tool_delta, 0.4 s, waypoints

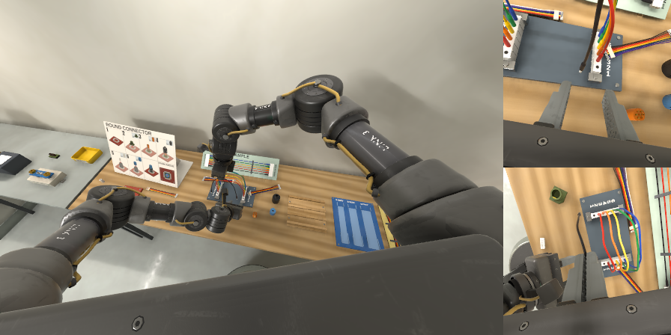R -127 580 381, -21 98 5, 19 -1 98, 2. L -76 748 334, 21 76 62, 96 -4 -27, 40. Base. Camera 830, 0 80 59, 100 0 0

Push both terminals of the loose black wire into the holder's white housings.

R500500500500501501498 L500500500500499500500 B500500500
